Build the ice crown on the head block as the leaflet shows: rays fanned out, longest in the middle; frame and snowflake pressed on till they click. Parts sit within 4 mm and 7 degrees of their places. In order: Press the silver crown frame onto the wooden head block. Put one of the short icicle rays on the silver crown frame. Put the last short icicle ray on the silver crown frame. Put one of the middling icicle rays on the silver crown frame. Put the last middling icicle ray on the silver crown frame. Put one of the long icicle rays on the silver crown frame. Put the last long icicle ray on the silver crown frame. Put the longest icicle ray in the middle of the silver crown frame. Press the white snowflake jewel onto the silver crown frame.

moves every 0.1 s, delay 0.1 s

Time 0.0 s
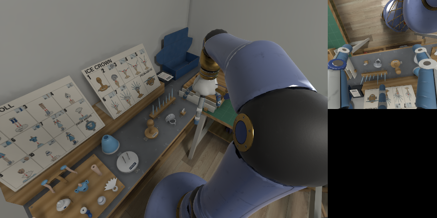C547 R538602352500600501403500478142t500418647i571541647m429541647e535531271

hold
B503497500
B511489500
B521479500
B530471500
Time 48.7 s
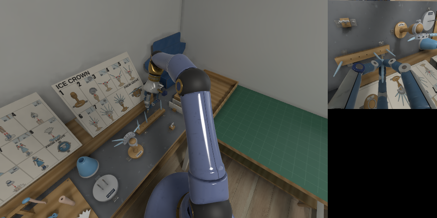C547 R478634381474590465407467484004t500490647i508505647m491505647e524559330

R481496455483506510500e507488490
R481501455485506509500e505489490
R484504461487505508500e505492493
R488505471490503506500
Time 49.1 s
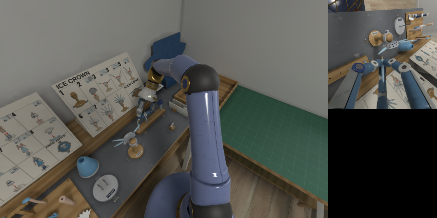C547 R470634363461578451411455499004t500490647i509505647m491506646e526555326

R491507481494501504500
R493509489
R497506495
R499502498
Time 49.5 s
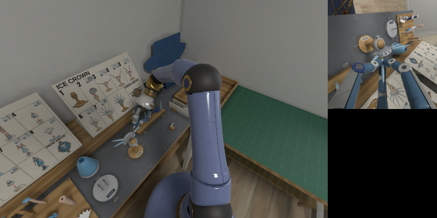C547 R467637356457572446413451504004t500490647i509505647m491505646e527554326

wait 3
R500500500
hold
Ri495496497
hold
hold
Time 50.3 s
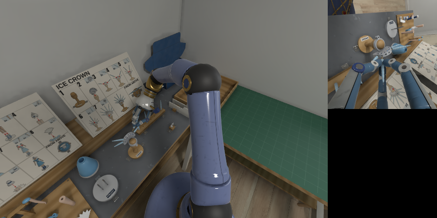C547 R467637356457572446413451504004t500490647i509505647m491505646e527554326

R500502500499500501500
R499505499497500501500
R499504499498500501500
R499503498
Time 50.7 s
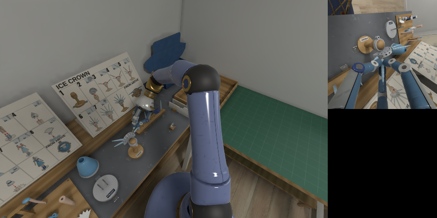C547 R466638355456570444414450505004t500490647i509505647m491505646e527555327

R499502498
R498502498
R498502498
R499502498
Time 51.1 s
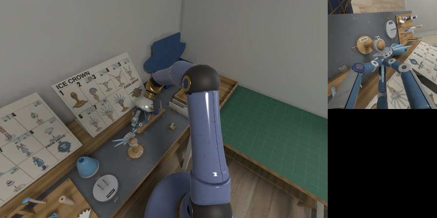C547 R466639355456570444414449505004t500490647i509505647m491505646e527555327

hold
hold
hold
R499501499
R498502498
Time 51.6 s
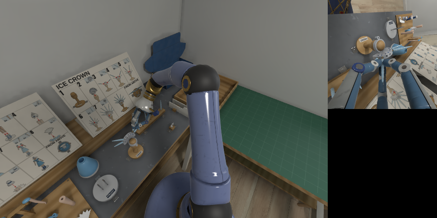C547 R466640354456570444414449505004t500490647i509505647m491505646e526555327

R498503497
R498504497
R498503497
R498502498
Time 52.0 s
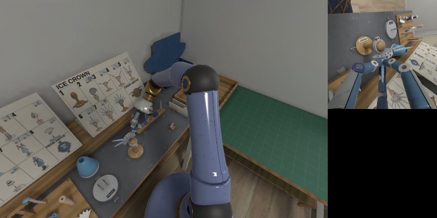C547 R465641353456570444414449505004t500490647i509505647m491505646e526555327

hold
R499501499t500502499i496497498m503498499
Rt500501500i499499500m501499500
Rt500499500i501500500m499500500
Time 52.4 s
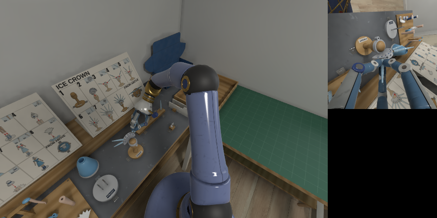C547 R464642353456570444414449505004t500490647i509505647m491505646e526556327

Rt500499500i501501500m499501500
Rt500498500i502501500m498501500
Rt500498500i502502500m498502500
Rt500496500i503502500m497502500
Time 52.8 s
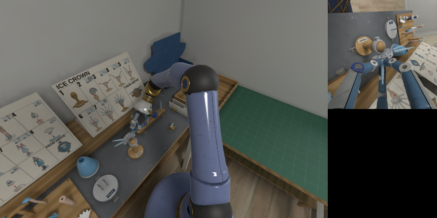C547 R464642353456570444414449505008t500488647i510506647m489506647e526556327

Ri503502500m498501500
hold
Ri501501500
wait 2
R506490508t500496500i504502500m496502500
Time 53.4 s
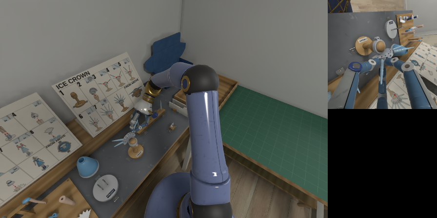C547 R464642353456570444414449505015t500484647i513508647m487508647e526556327

R511480518502499499500t500495500i504502500m495503500
R510479524507497495500i504502500
R504483526512495492500
R497489524514495491500
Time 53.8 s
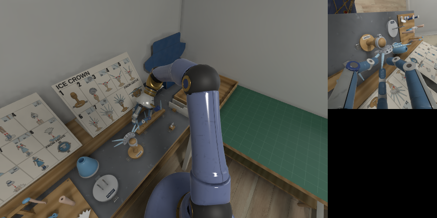C547 R468635361461576449412453498024t500480647i517510647m483510647e525555326

R493495521515494491500
R492500518516494490500
R492505516516494490500
R493514512516494490500
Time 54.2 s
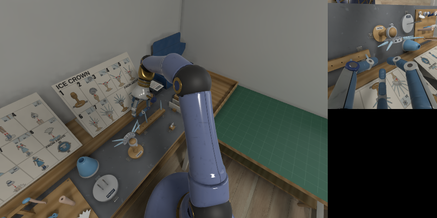C547 R466633369474589463407466483025t500480647i518510647m482510647e520554325

R494525508516494490500
R495537502516494490500
R495545498516494491500
R496545496515495492500
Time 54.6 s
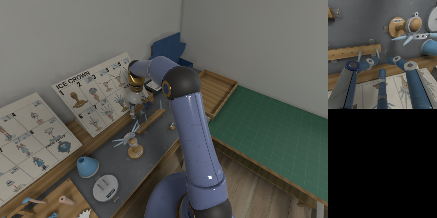C547 R463644374490598483406485469025t500480647i518510647m482510647e513554322

R497541496513496493500
R499531497508498495500
R500521498503499498500
R500511499
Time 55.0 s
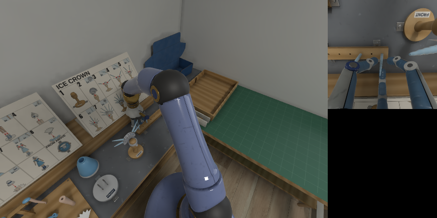C547 R462662373500600500407500462025t500480647i518510647m482510647e505556321

hold
hold
R500500499
hold
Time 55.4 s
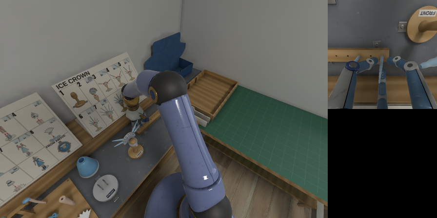C547 R462664373500600500407500462025t500480647i518510647m482510647e505556321

R500500500
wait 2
R502505501t500505500i495497500m505497500
R502509501t500505498i494497497m505497498
R501506501t500503499i497498499m502499499
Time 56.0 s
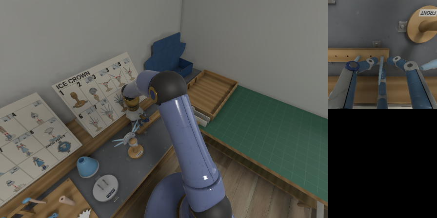C547 R463665373500600500408500462023t500480647i517510647m483510647e505556321

R501502500t500505500i495497500m504497500
Rt500503501i497498501m503498501
Rt500504500i496498500
Rt500505500i495497500m505498500
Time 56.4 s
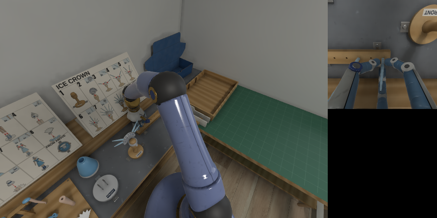C547 R463667373500600500408500462011t500487647i512507647m487507647e505557322

Rt500505500i495497500m505498500
Rt500503500i498498500m505497500
Rt500502499i496498498m503498498
Rt500504497i494497496m505497496
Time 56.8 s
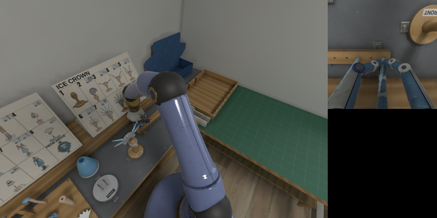C547 R463667373500600500407500462005t500490647i509505648m491506648e505557322

hold
Ri495497497m504498497
Rt500503499
hold
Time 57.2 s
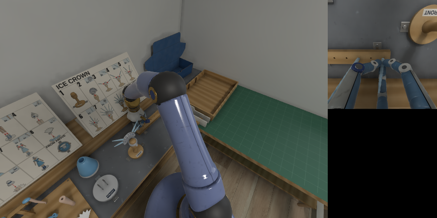C547 R463667373500600500407500462004t500490646i508505647m491505646e505557322

hold
R499485500
R498469498
R493459492503497497500
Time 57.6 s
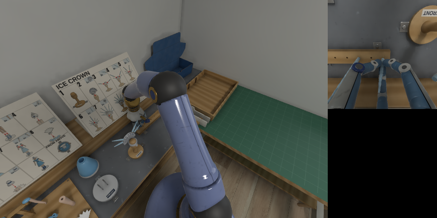C547 R463662373500600500407500462004t500490647i508505647m491505646e506554319

R486456485506494494500
R479459475509493491500
R476466467510491490500
R480470460510491490500
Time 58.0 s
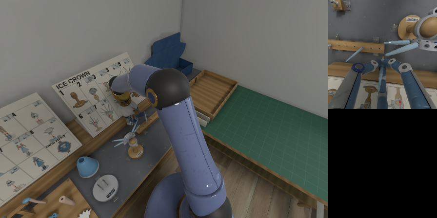C547 R456644365509599511412513455004t500490647i508505647m491505646e503546305

R485473455509492490500
R491476453508493491500
R495479454507494493500
R498484462505495494500
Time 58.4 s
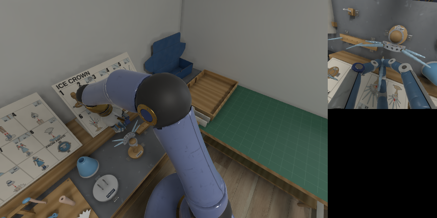C547 R451633345519594527421531447004t500490647i508505647m491505646e504539290

R499491473504497495500
R500501488t500504498i496497498m503497499
R502509499
hold
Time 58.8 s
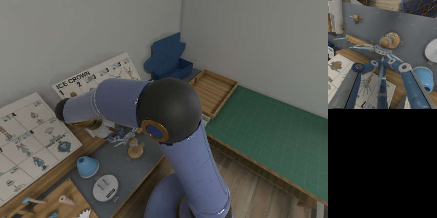C547 R451630336523592533425538446004t500490647i508505647m490505646e505538286

R501503501
hold
hold
hold
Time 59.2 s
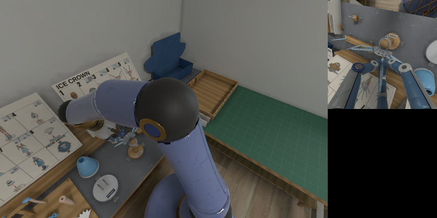C547 R452632336523592532424538446004t500490647i508505647m490505647e504538287

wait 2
R501502501501499501500
R502504501503498501500
R503504501
hold
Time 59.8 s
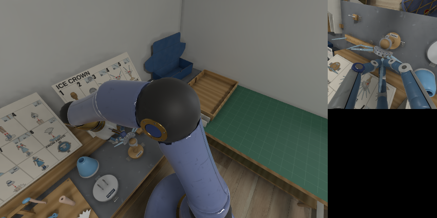C547 R452633337522591534425538446004t500490647i508505647m490505647e505538286

R501502501
R501503501
R501504501
R501503501
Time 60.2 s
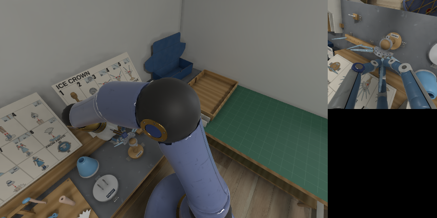C547 R453634337522591535425538446004t500490647i508505647m490505647e504538287

hold
R500500500
hold
Ri496496497m504498498
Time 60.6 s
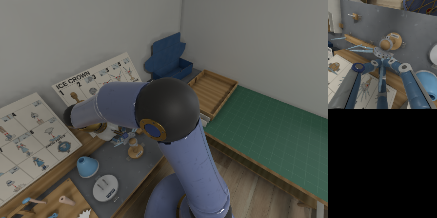C547 R453635337522591535425538446004t500490647i508505647m490505647e504538287

hold
R500501500
R501503501
R501504501
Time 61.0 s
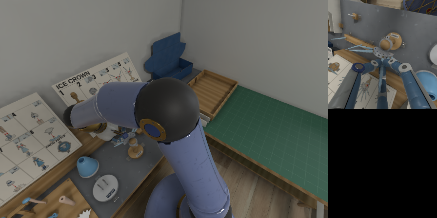C547 R453635337522591535425538446004t500490647i509505647m491505647e504538287

R502505501
R501504501
R501502501
R501501501
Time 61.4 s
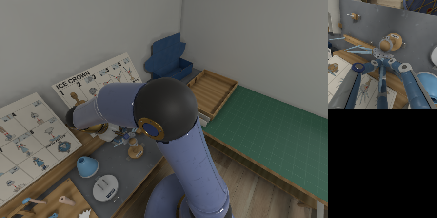C547 R453637338522591535425538446004t500490647i509505647m491505647e504539288

Rt500503498i497498498m503498498
R500501500t500501500i499499500m501499500
Rt500499500i501500500m499500500
Rt500499500i501501500m499501500
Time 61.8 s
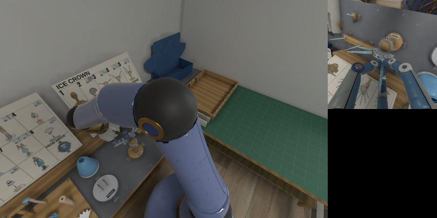C547 R453638338522591535425538446005t500490646i509505647m491505647e504539288

Rt500498500i502501500m498501500
Rt500497500i502501500m498502500
Rt500496500i503502500m497502500
Ri503502500
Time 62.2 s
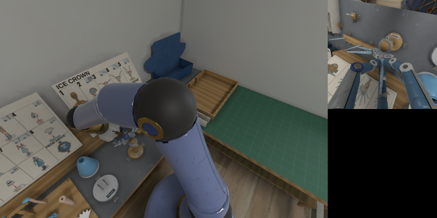C547 R453638338522591535425538446010t500487647i511506647m488507647e504539288

Rt500499500
hold
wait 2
R502490502500501500500t500495500i504503500m496502500
R505481507499501501500
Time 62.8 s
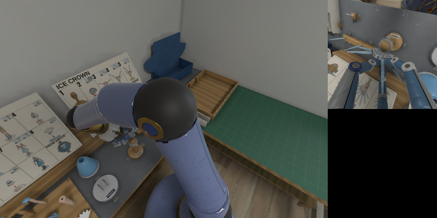C547 R454637338522591535425538446015t500485647i514508647m486508647e504538287

R515482520497502503500
R524487534496504504500
R529490540495504504500
R530491541495504504500
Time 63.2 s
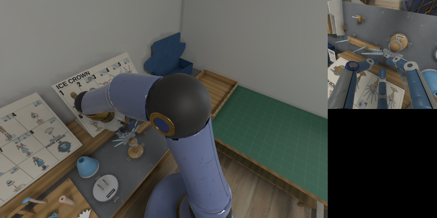C547 R461630349519594530421532448024t500480647i517510647m483510647e510537290

R529494541495504504500
R528498542495504504500
R527503543495504504500
R526508542496504504500
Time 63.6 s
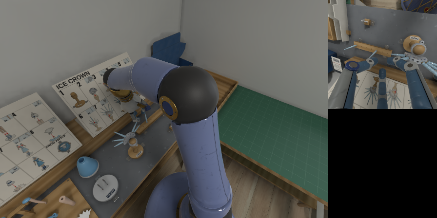C547 R473628367515597520416523450024t500480647i517510647m483510647e513539299

R524514541496504504500
R522520540496504505500e499518532
R519525539496504505500
R518528538496504504500
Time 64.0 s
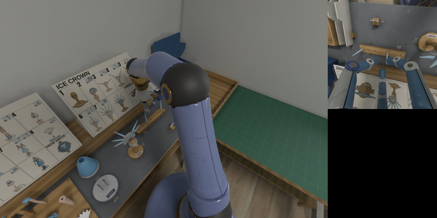C547 R482634383510599513413515454024t500480647i517510647m483510647e513544309

R517530537496503504500
R516531536497503504500
R515531536497503504500
R515531535497503504500
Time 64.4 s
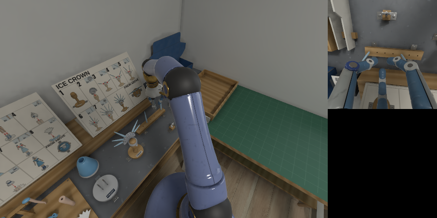C547 R490649402504600505409506458024t500480647i517510647m483510647e515561330

R513529530497503503500
R509524523498503502500
R504519513
R501515504
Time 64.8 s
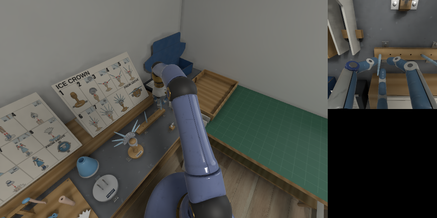C547 R494660414501600499407500462024t500480647i517510647m483510647e517575340

R500508500
hold
hold
hold
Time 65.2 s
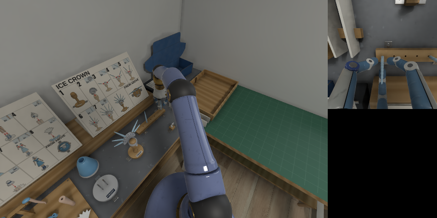C547 R495664415500600500407500462024t500480647i517510647m483510647e517576340

hold
R500500500
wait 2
R501505499t500503500i498498500m502499500
R501509499t500504499i495497498m505497498
R501506500t500502500i498498500m502499500
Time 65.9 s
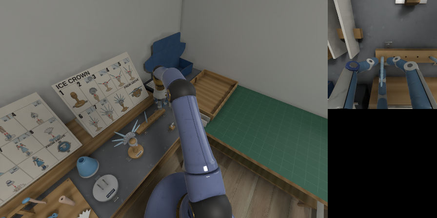C547 R495666414500600500407501462020t500482647i516509647m484509647e517576341

Rt500505500i496497500m504497500
hold
Rt500505500i496498500m504498500
Rt500505500i495498500m505498500
